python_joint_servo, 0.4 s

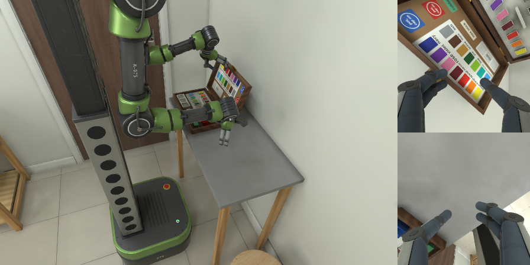R joints -3 -15 101 34 -63 120, 403 -151 913, 0 0 -100, -59 -81 0, 44, tips 0 -31 146, 12 30 147, -12 30 147. L joints -6 -2 109 -31 -102 -37, 536 247 1045, 60 5 -80, -58 71 -39, 59, tips 0 39 145, 12 -38 147, -12 -38 147. Torso joints 825. Base. Camera -5 -854 1700, 27 68 -68, 94 -35 2
right.servo_j([-0.050, -0.257, 1.769, 0.589, -1.104, 2.089])
right.gripper.move(0.044)
right.move_thumb(0.000, -0.031, 0.146)
right.move_index(0.012, 0.030, 0.147)
right.move_middle(-0.012, 0.030, 0.147)
left.servo_j([-0.099, -0.037, 1.894, -0.541, -1.778, -0.644])
left.gripper.move(0.059)
left.move_thumb(0.000, 0.039, 0.145)
left.move_index(0.012, -0.038, 0.147)
left.move_middle(-0.012, -0.038, 0.147)
torso.move(0.825)
base.move(0.000, 0.000, 0.000)

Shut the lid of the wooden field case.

right.servo_j([-0.051, -0.258, 1.770, 0.588, -1.103, 2.091])
left.servo_j([-0.151, 0.135, 1.794, -0.724, -1.776, -1.206])
left.gripper.move(0.060)
